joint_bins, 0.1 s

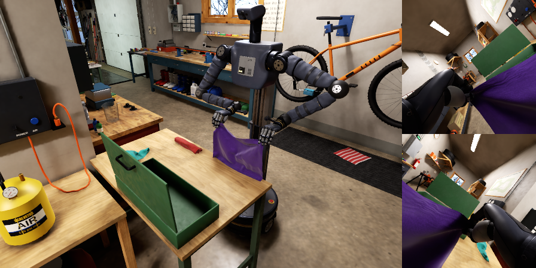R joints 24 25 -100 115 -60 -96 94, 362 -16 247, 68 2 -73, 73 3 68, 0, tips 18 40 124, 21 51 126, 7 46 125, -12 47 122, -28 49 109. L joints -10 76 -62 126 -72 -69 125, 361 319 263, 68 5 -73, -73 2 -68, 0, tips 15 -43 124, 23 -53 126, 3 -48 124, -13 -47 122, -28 -49 110. Torso joints 936. Base. Camera 1371 953 926, -59 -66 -46, -74 68 -2

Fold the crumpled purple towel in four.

128 128 130 123 132 132 131 0 128 128 128 128 128 128 128 128 128 128 128 128 128 128 128 131 124 129 123 131 133 127 0 128 128 128 128 128 128 128 128 128 128 128 128 128 128 128 128 128 128 128
